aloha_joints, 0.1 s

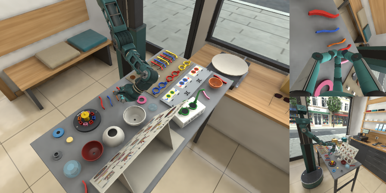R joints -71 39 49 -39 -98 -152, 300 329 42, -4 -72 -70, -89 -29 36, 0, tips 0 -9 153, 4 2 150, -9 5 153. Torso joints 731. Base. Camera 719 824 759, -51 -41 -75, -63 77 1
[-1.231, 0.681, 0.852, -0.684, -1.703, -2.649, 0.00, 0.000, -0.009, 0.153, 0.004, 0.002, 0.150, -0.009, 0.005, 0.153, 0.731, 0.000, 0.000, 0.000]

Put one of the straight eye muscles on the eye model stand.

[-1.231, 0.684, 0.845, -0.684, -1.702, -2.647, 0.00, 0.000, -0.001, 0.149, 0.003, 0.002, 0.150, 0.000, 0.000, 0.147, 0.731, 0.000, 0.000, 0.000]
